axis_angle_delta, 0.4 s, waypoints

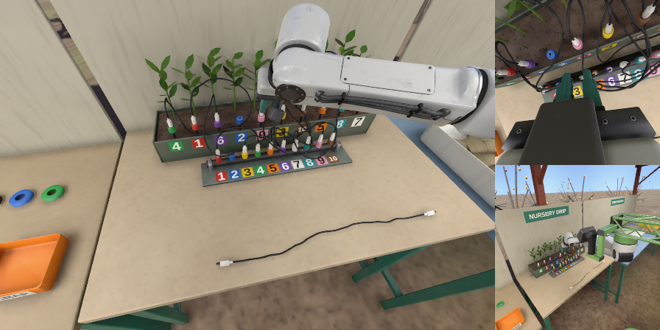R 965 28 215, 49 4 -87, -16 -98 -14, 19. Base. Head -12 50. Camera 518 179 535, 63 -13 -77, -21 -98 0

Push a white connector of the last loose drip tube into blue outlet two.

position: -9.4 1.7 -0.8; rotation: 0.60 0.55 -0.57 27.3
base: 0.0 0.0 0.0
